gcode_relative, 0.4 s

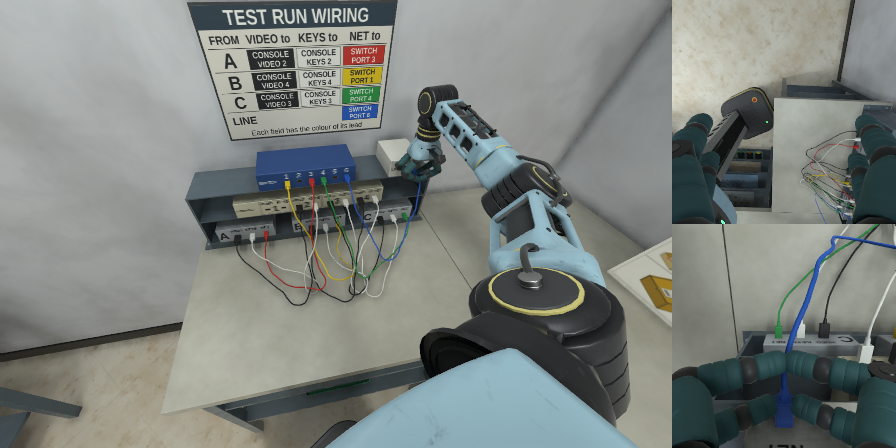R 448 -611 223, 0 0 -100, 45 89 -1, 0, tips 19 -5 108, 19 7 108, -19 12 108, -19 -12 108. L 500 277 574, 0 0 -100, 91 -43 0, 112, tips 19 66 131, 19 -66 131, -19 -66 131, -19 66 131. Base. Head -38 45. Camera 117 -51 646, 56 -44 -71, -62 -79 0

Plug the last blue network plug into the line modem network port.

T1 G91 G1 X0.1 Y-0.4 Z-0.1 A0.0 B0.0 C0.0 S20.7
T1 M100 (thumb) 0.0 -16.8 5.5
T1 M100 (index) 0.0 20.2 8.6
T1 M100 (middle) 0.0 15.8 9.1
T1 M100 (ring) 0.0 -15.2 9.2
T2 G91 G1 X0.2 Y-0.4 Z0.0
